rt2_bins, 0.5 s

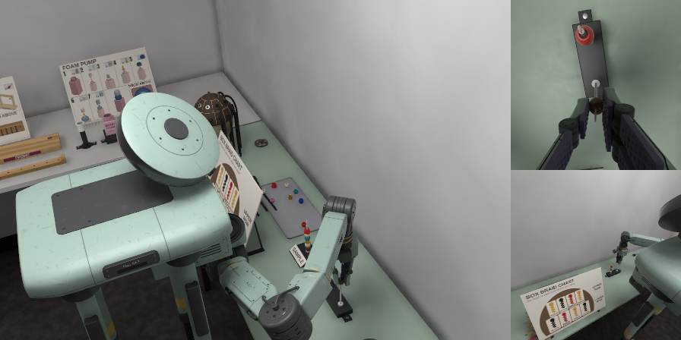R 524 -108 914, 0 0 -100, 98 -18 0, 15. Base. Camera -27 -1117 2096, 26 78 -57, 93 -37 -9

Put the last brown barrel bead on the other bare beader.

0 128 128 86 128 128 128 254 128 128 128
